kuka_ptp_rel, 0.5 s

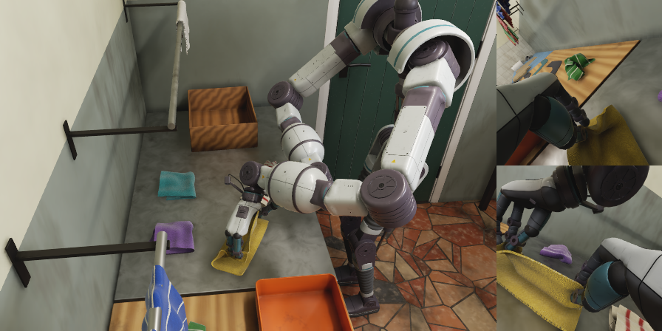R joints 57 4 -101 97 -17 -100 110, 533 238 859, 51 5 -86, 85 -18 50, 0, tips 23 47 154, 30 66 155, 6 60 155. L joints 61 56 -81 103 24 -97 119, 621 417 863, 6 15 -99, -40 -90 -16, 0, tips 21 -44 154, 34 -62 155, 6 -64 154. Torso joints 566. Base. Camera 666 1351 1913, -7 -79 -60, -100 10 -1

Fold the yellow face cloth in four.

R: PTP_REL {A1 -1.17, A2 -1.97, A3 -2.47, A4 -2.89, A5 -1.87, A6 -1.98, A7 0.97}
L: PTP_REL {A1 -0.86, A2 0.11, A3 -0.71, A4 0.14, A5 -1.45, A6 0.66, A7 0.44}
